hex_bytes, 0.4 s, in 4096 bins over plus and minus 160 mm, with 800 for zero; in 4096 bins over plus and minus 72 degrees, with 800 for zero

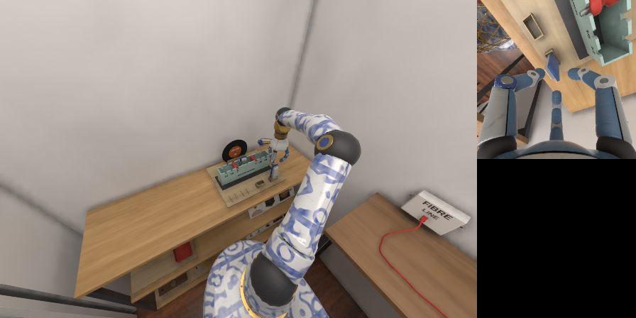R 195 575 610, 1 100 0, 51 0 86, 43, tips 0 -29 147, 26 15 146, -25 15 146. Base. Camera 1533, 0 68 73, 100 0 0

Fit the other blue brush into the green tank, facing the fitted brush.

7EE7F6849800800800B2A800800800800800800800800800800800800
